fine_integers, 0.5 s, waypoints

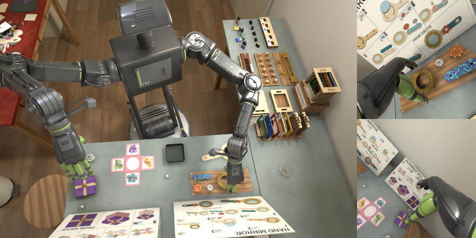R 411 -338 1221, -1 1 -100, 100 -5 -1, 96, tips 15 -12 123, 21 106 124, 4 106 125, -13 107 122, -28 104 102. L 616 159 848, 0 1 -100, -95 32 0, 93, tips 15 7 124, 24 -101 126, 6 -101 126, -10 -40 66, -22 -40 59. Base. Camera 711 -146 1940, -40 17 -90, 38 92 1
41070,-33821,122081,-22725,-21530,27,9600,1496,-1204,12306,2111,10565,12424,395,10633,12532,-1254,10668,12163,-2815,10435,10223,61612,15876,84844,-18289,25504,94,9324,1522,719,12415,2399,-10095,12557,591,-10113,12566,-972,-4004,6583,-2152,-3950,5937,0,0,0

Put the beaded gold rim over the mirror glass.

41059,-33793,122092,-22734,-21539,53,9600,1492,-1200,12307,2112,10562,12425,393,10631,12533,-1256,10666,12164,-2816,10434,10224,61585,15618,82565,-18294,25501,91,9358,1526,781,12432,2392,-10145,12580,586,-10131,12565,-974,-3995,6579,-2136,-3952,5946,2,-8,0
